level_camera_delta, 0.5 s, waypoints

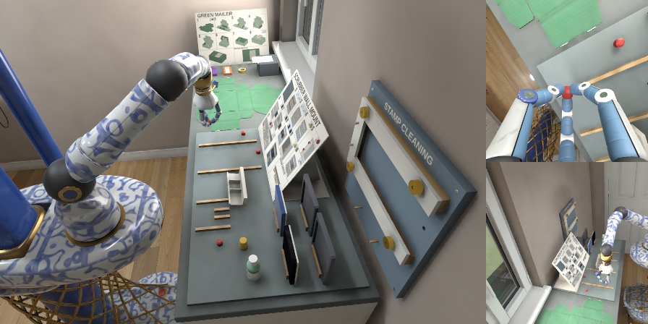R -166 687 1008, -1 98 18, 61 14 -78, 12, tips 0 -13 146, 12 6 146, -13 8 146. Base. Camera 801, -3 67 74, 100 4 0

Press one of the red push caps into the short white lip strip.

R592387365549546495488t500518490i477488485m522486484 B500500500
